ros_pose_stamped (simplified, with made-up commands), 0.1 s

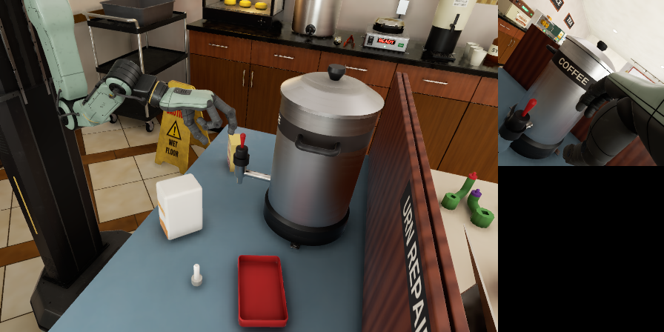R 587 -22 293, 49 14 -86, 82 27 50, 62, tips 20 16 149, 31 97 150, 8 96 150, -14 49 80. Camera 902 -739 726, -24 79 -56, 94 34 7
pose: {position: {x: 0.5865, y: -0.0218, z: 0.2932}, orientation: {x: 0.567, y: 0.781, z: 0.205, w: 0.162}}
gripper: {position: 0.0617}
thumb: {thumb_x: 0.0196, thumb_y: 0.0157, thumb_z: 0.1486}
index: {index_x: 0.0305, index_y: 0.0966, index_z: 0.1496}
middle: {middle_x: 0.0079, middle_y: 0.0965, middle_z: 0.1496}
ring: {ring_x: -0.0135, ring_y: 0.0486, ring_z: 0.0802}

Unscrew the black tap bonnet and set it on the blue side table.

pose: {position: {x: 0.5862, y: -0.0215, z: 0.2933}, orientation: {x: 0.569, y: 0.780, z: 0.205, w: 0.160}}
gripper: {position: 0.0615}
thumb: {thumb_x: 0.0198, thumb_y: 0.0157, thumb_z: 0.1485}
middle: {middle_x: 0.0079, middle_y: 0.0967, middle_z: 0.1495}
ring: {ring_x: -0.0135, ring_y: 0.0486, ring_z: 0.0805}
